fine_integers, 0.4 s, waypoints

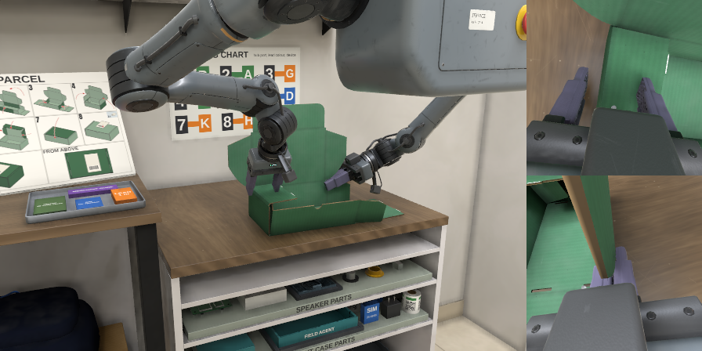R 515 -192 66, 19 90 -38, 98 -17 8, 6. L 478 46 103, 54 -12 -83, -18 -98 2, 60. Base. Camera -470 575 414, 84 -47 -25, -49 -87 -1
51519,-19171,6642,-16258,-14412,-11619,615,47816,4551,10271,29275,-2608,8878,6046,0,0,0

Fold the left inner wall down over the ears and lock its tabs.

51519,-19171,6642,-16202,-14465,-11675,0,47718,4377,10271,29202,-2609,8895,5843,17,15,-3
